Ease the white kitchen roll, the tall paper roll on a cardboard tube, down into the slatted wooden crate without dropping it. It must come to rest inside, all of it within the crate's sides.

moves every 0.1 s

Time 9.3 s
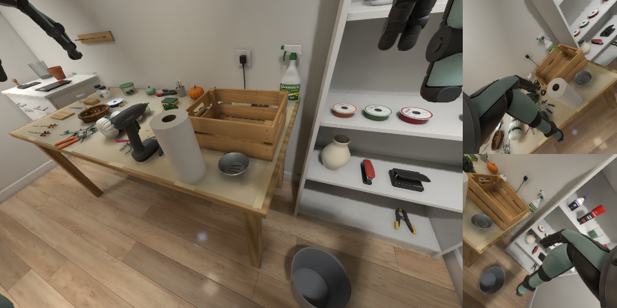C542 R530511282500600500540500592080t513490603i518589604m503590605e586490232 L429509318500600500460500408081t513510603i518411604m503410605e382523275

R501499498 L500498498m500501500
L498502497501500500500t500494501i500506501m500506500
L495509496t500489501i500511501m500512500
R500498499 L491519496502500499500t500488501i500512501m500512500
L488528496503500498500t500491500m500507500
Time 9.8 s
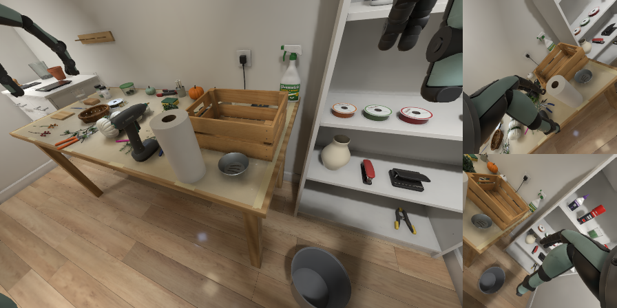C542 R530511282500600500540500592080t513490603i518589604m503590605e586490232 L426515318501600503460503408064t513499605i518423606m504422605e379530275

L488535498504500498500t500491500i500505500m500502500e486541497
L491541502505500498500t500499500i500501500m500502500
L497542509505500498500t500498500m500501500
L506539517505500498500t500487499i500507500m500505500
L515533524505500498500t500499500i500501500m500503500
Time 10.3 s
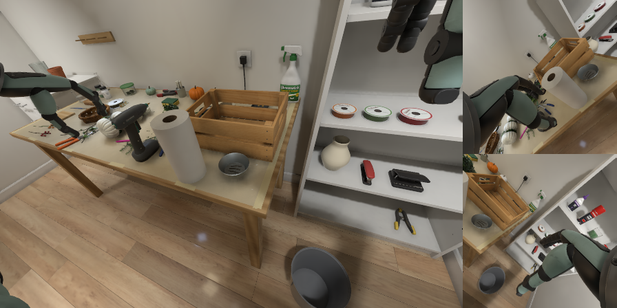C542 R530511282500600500540500592080t513490603i518589604m503590605e586490232 L425538324505599512461513409048t513489604i518429606m504426605e375554275

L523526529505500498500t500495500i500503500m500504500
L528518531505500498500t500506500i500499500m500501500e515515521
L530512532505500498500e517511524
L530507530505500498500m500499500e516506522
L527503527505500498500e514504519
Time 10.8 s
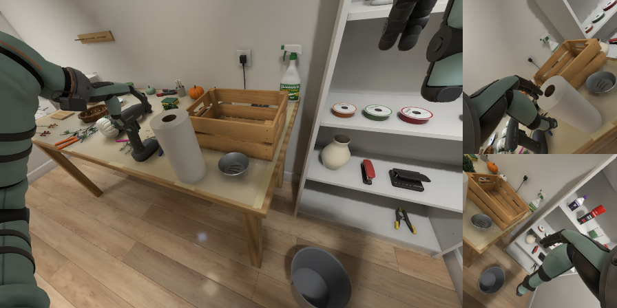C542 R530511282500600500540500592080t513490603i518589604m503590605e586490232 L440547342508598520461522410053t513493604i518428606m504428605e382561285

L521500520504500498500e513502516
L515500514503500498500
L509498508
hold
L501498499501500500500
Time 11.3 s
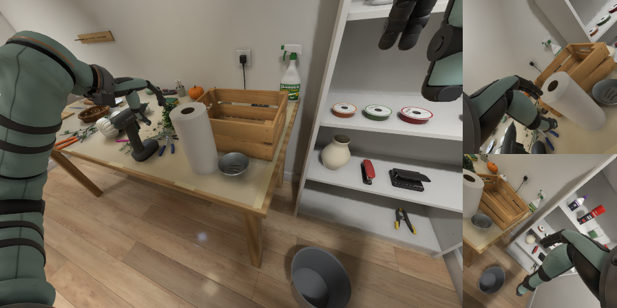C542 R530511281500600500540500592080t513490603i518589604m503590605e586489232 L446547348510597523462525411053t513494604i518428606m504427605e386561290

hold
hold
L503498501
L509499506
L516500510
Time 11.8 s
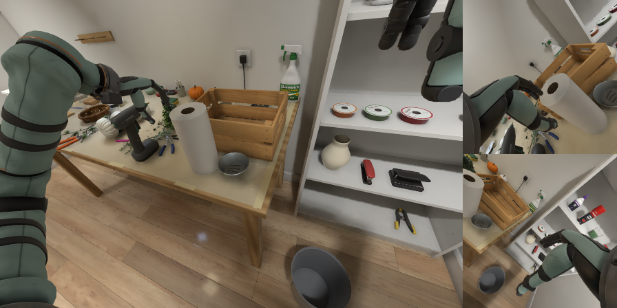C542 R530511282500600500540500592080t513490603i518589604m503590605e586489232 L448547349510597524462526411053t513494604i518428606m504427605e387561291

L521500514
L521499514
L517499511e515501514
L510499506
hold
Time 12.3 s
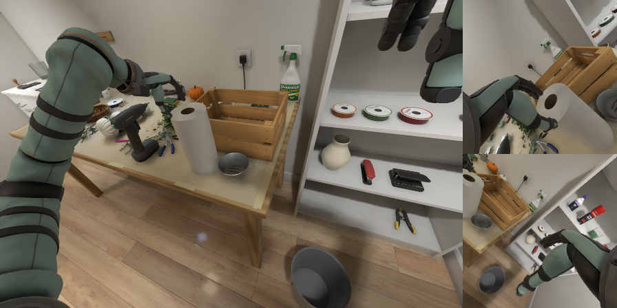C542 R530511282500600500540500592080t513490603i518589604m503590605e586489232 L457548356510597523462525411053t513494604i518428606m504427605e393559297

hold
hold
hold
L501498498
L501497497
hold
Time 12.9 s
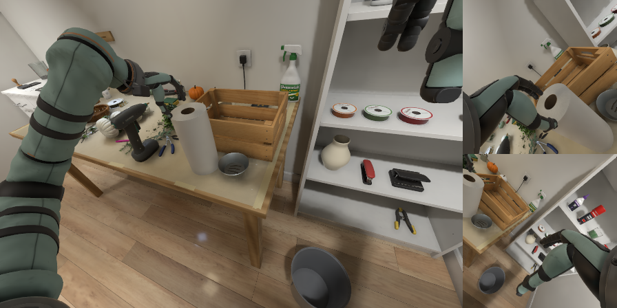C542 R530511282500600500540500592080t513490603i518589604m503590605e586490232 L457548356510597524462526411053t513494604i518428606m504427605e393559297

L501497498
hold
hold
L500505500
L501512500
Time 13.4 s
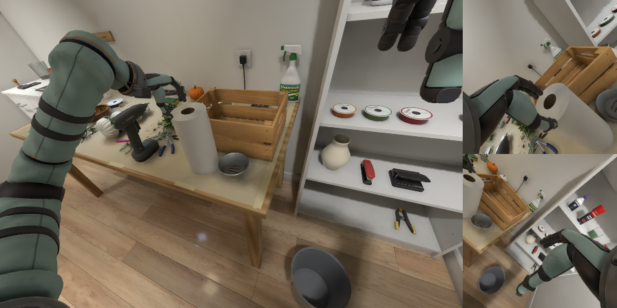C542 R530511282500600500540500592080t513490603i518589604m503590605e586490232 L457550356510597524462526411053t513494604i518428606m504427605e393559297

L501517500500499500500
L501519500
L501520499e501522497
L501521498
L500517498
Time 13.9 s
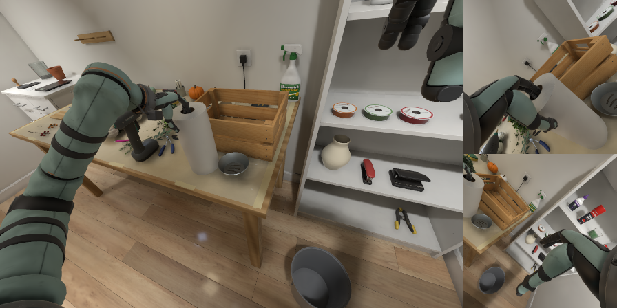C542 R529511281500600500540500592080t513490603i518589604m503590605e586489232 L457561356510597524463526411053t513494604i518428606m504427605e393568295

L500512498
L500506498
hold
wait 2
L501499499t500495500i500503500m500505500
L501500499
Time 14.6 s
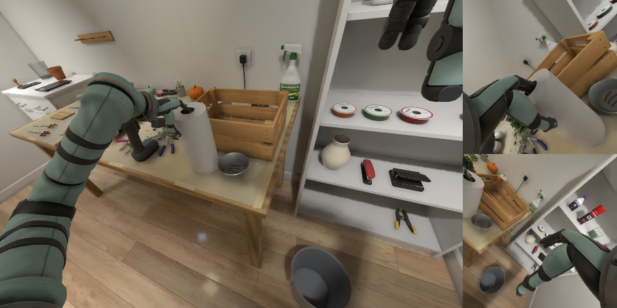C542 R529511281500600500540500592080t513490603i518589604m503590605e586489232 L457564356510597524462526411052t513493604i518429606m504429605e392571294

Lt500495500i500503500m500505500
Lt500495500i500504500m500505500
Lt500496500i500504500m500505500
Lt500496500i500505500m500505500
Lt500496500i500506500m500505500
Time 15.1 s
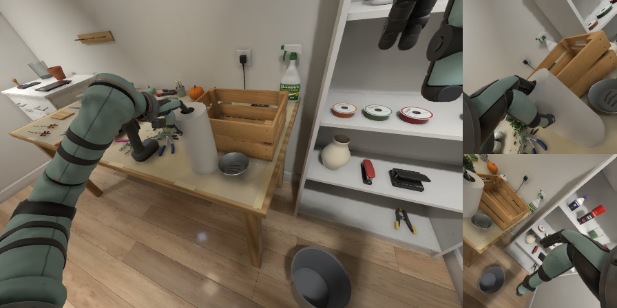C542 R529511281500600500540500592080t513490603i518589604m503590605e586489232 L457565356510597524462526411036t513485605i518436606m504437605e393571294

Lt500496500i500506500m500505500
Lt500501500i500507500m500500499
Lt500497499i500503499m500501499
Lt500489498i500506498m500503499
Lt501486497i500506498m500504499
Lt501488498
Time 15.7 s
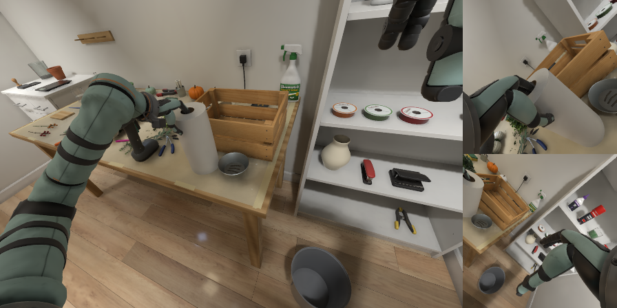C542 R529511281500600500540500592080t513490603i518589604m503590605e586489232 L457565356510597524462526411031t513483604i518440605m504439605e393571294

Li500507498m500504499
hold
L500497498i500507499
L500492498
L500484499
L501474499
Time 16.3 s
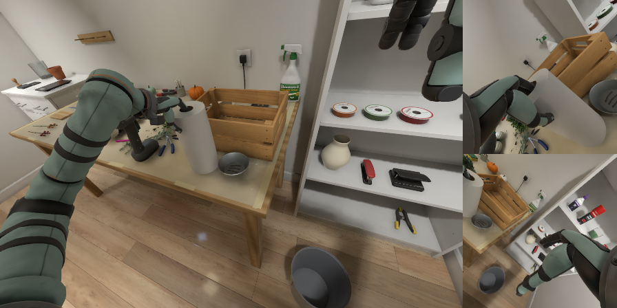C542 R529511281500600500540500592080t513490603i518589604m503590605e586489231 L457562356510597524462526411030t513483604i518441605m504440605e392569294

L501465498e505479510
L500456498t501488498i500507498m500504499
L500450498t501486497i499508498m500505499
L500446498t501484497i499509498
L501446498e515467512
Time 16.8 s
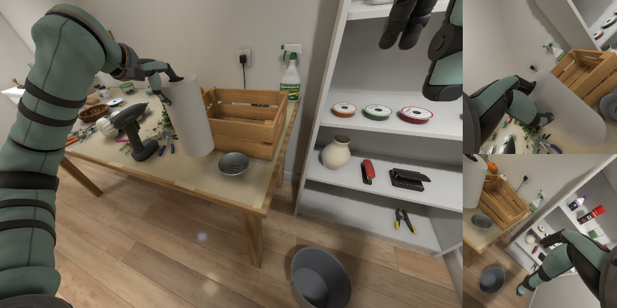C542 R529511281500600500540500592080t513490603i518589604m503590605e586489231 L457539356509597523462525411029t513482604i517441605m504441605e395550299

L503446501i500511497m500506498
L508450506
L517461517
L527474528
L533487534502500499500
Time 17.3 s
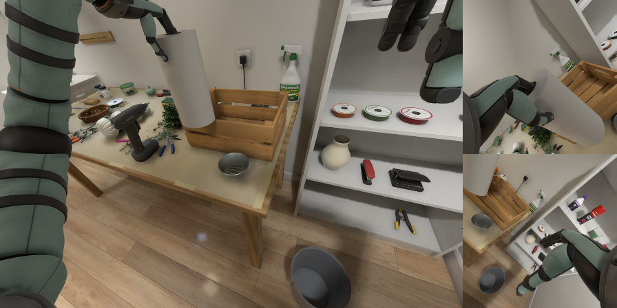C542 R530511282500600500540500592080t513490603i518589604m503590605e586490232 L464517364510597522462524411028t513482604i517442605m504441605e411537309

L536495536e549502520
L536498536
L534499535
L530502531503500500500
L525506525
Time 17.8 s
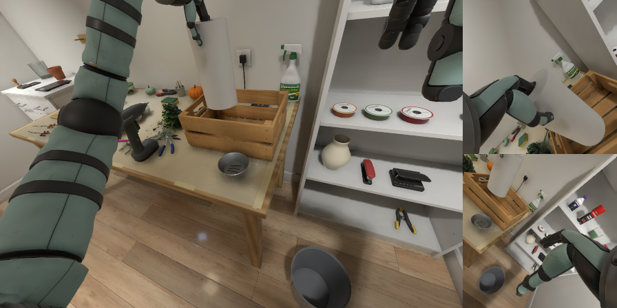C542 R529511281500600500540500592080t513490603i518589604m503590605e585489231 L481517384510597523462525411027t513482604i517442605m504442605e435534315

L517510516
L509511508
L503507503501500499500
hold
Lt502484496i500509498
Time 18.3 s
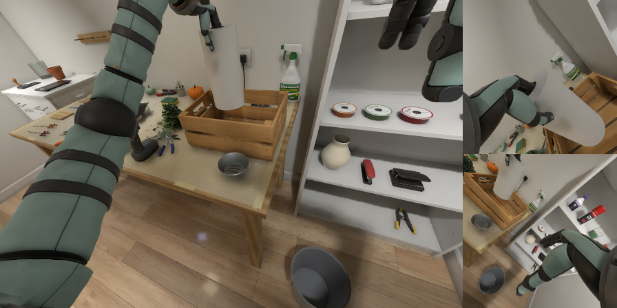C542 R529511281500600500540500592080t513490603i518589604m503590605e585489231 L486522390510596524462526411027t513482604i517442605m504442605e439535316

L501498497501500500500
hold
hold
L500505498
L500514498
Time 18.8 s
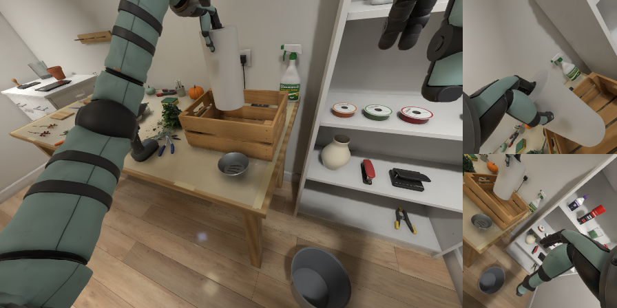C542 R529511281500600500540500592080t513490603i518589604m503590605e585489231 L486523389510596525462527411027t513481604i518442605m504442605e438537316

L500523498
L500531498500500501500
L500537498499500501500
L500539498499500501500
L500540498
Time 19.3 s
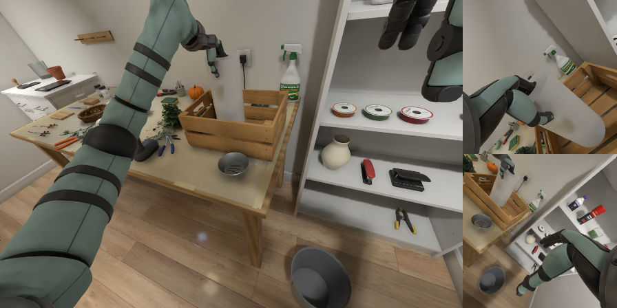C542 R529511281500600500540500592080t513490603i518589604m503590605e585489231 L486542389509597524462526411027t513481604i518442605m504442605e431549316

L501538498
L501532498
L500525498
L500517498
L500511498
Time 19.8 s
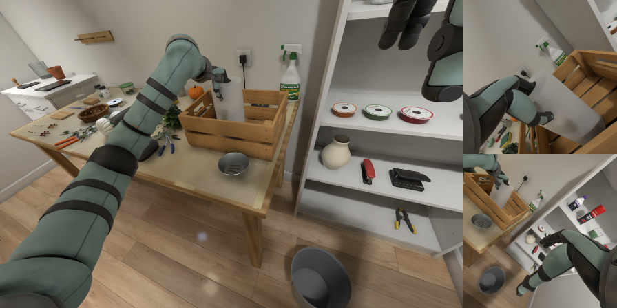C542 R529511281500600500540500592080t513490603i518589604m503590605e586489231 L486559389509597524462525411027t513481604i518442605m504442605e427560315

L501506498
L501504498
L500501498
hold
hold
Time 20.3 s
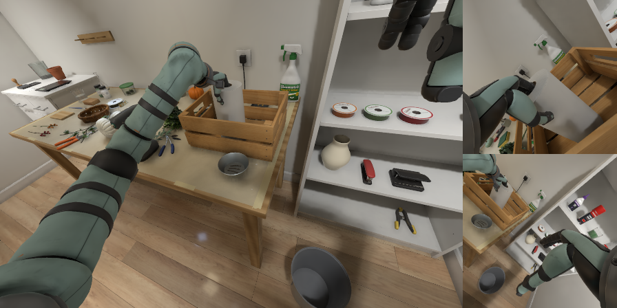C542 R529511281500600500540500592080t513490603i518589604m503590605e586489232 L486562389509597524462526411027t513481604i518442605m504442604e426562314

hold
L501498499t500492498i500505499m500503499
L501497499t500501500i500501500m500501500
Li500499500m500499500
Lt500501500i500498500m500498500
Lt500501500i500498500m500497500
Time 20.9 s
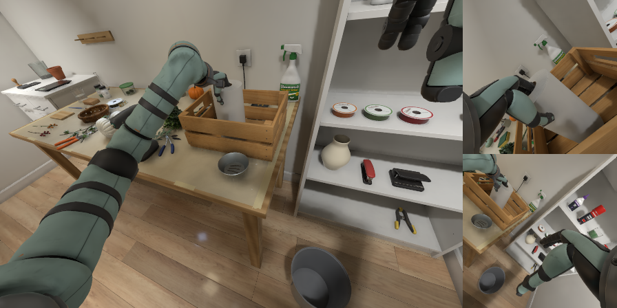C542 R529511281500600500540500592080t513490603i518589604m503590605e585489231 L486562390509597524462525411031t513484604i518440605m504440605e426561314

Lt500502500i500497500m500497500
Lt500508500i500491500m500491500
Lt500510500i500486499m500489500
L500498498i500490499m500492500
L500497498i500496500
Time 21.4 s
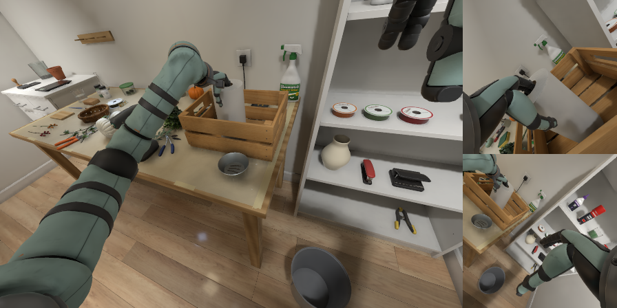C542 R529511281500600500540500592080t513490603i518589604m503590605e585489231 L486562389509597524462526411053t513493604i518426605m504428605e426562314

L500493498i500501500
L500488499
L500482499i500501500
L501476498
L500469497
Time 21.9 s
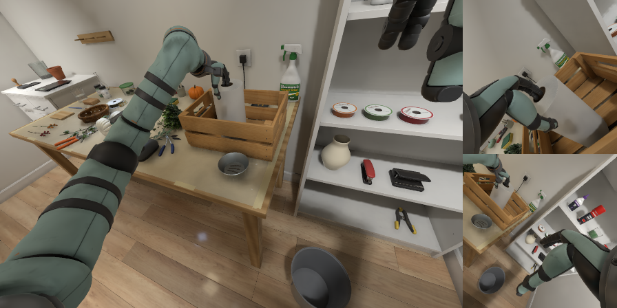C542 R529511281500600500540500592080t513490603i518589604m503590605e586489231 L486553389509597524462525411054t513494604i518428605m504428605e428557315

L499463495
L497461489
L493462482
L490467475
L489473471
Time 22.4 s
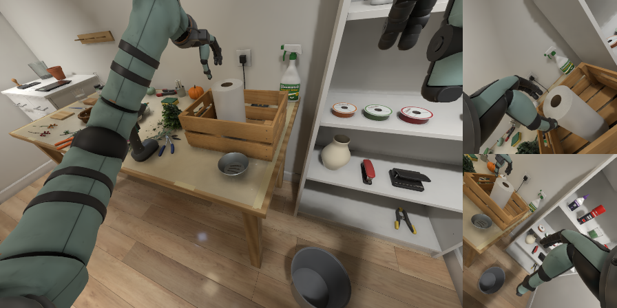C542 R529511281500600500540500592080t513490603i518589604m503590605e585489231 L483535381509597524462526411054t513494604i518428605m504428605e427548315

L489481473
L490487476
L493491481
L495494486
L498496492
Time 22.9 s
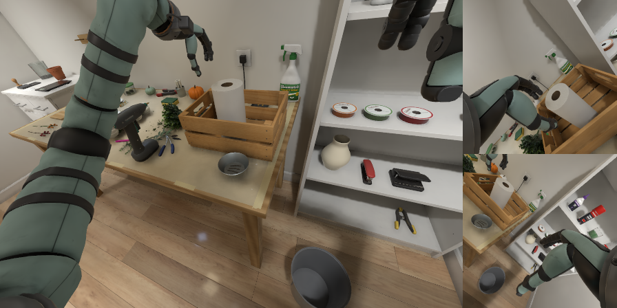C542 R529511281500600500540500592080t513490603i518589604m503590605e586489232 L478530371509597524462526411054t513494604i518428605m504428605e420545313

hold
hold
hold
hold
hold
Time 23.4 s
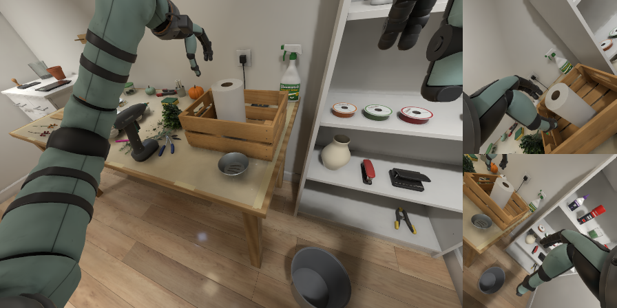C542 R529511281500600500540500592080t513490603i518589604m503590605e586489232 L478530371509597524462526411054t513494604i518428605m504428605e420544313

hold
hold
hold
hold
hold
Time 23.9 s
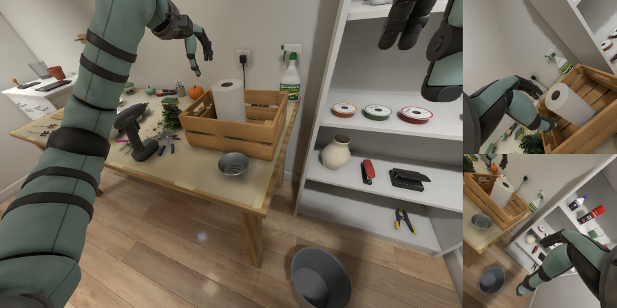C542 R529511281500600500540500592080t513490603i518589604m503590605e586489232 L478530371509597524462526411054t513494604i518428605m504428605e420544313

done
